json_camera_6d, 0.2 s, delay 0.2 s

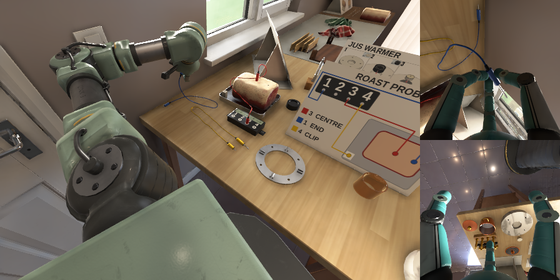R 497 397 44, 0 67 75, -15 -74 66, 142, tips 0 -82 147, 71 41 147, -71 41 147. L -103 -272 719, -21 -5 98, -91 -34 -22, 10, tips 0 17 147, 9 -7 145, -9 -7 144. Base. Head 57 48. Camera 1421, 0 -67 -74
{"right": {"position": [0.497, 0.397, 0.044], "rotation": [-0.989, 0.109, -0.097, -0.146, -0.737, 0.660], "gripper": 0.142, "thumb": [0.000, -0.082, 0.147], "index": [0.071, 0.041, 0.147], "middle": [-0.071, 0.041, 0.147]}, "left": {"position": [-0.103, -0.272, 0.719], "rotation": [-0.346, 0.938, -0.026, -0.914, -0.343, -0.218], "gripper": 0.010, "thumb": [0.000, 0.017, 0.147], "index": [0.009, -0.007, 0.145], "middle": [-0.009, -0.007, 0.144]}, "base": [0.000, 0.000, 0.000], "head": [0.988, 0.838]}

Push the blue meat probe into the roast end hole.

{"right": {"position": [0.496, 0.396, 0.044], "rotation": [-0.989, 0.109, -0.097, -0.146, -0.738, 0.659], "gripper": 0.142, "thumb": [0.000, -0.082, 0.147], "index": [0.071, 0.041, 0.147], "middle": [-0.071, 0.041, 0.147]}, "left": {"position": [-0.092, -0.298, 0.694], "rotation": [-0.848, 0.522, -0.092, -0.465, -0.817, -0.341], "gripper": 0.000, "thumb": [0.000, 0.011, 0.144], "index": [0.006, -0.003, 0.143], "middle": [-0.008, -0.004, 0.143]}, "base": [0.000, 0.000, 0.000], "head": [0.988, 0.839]}
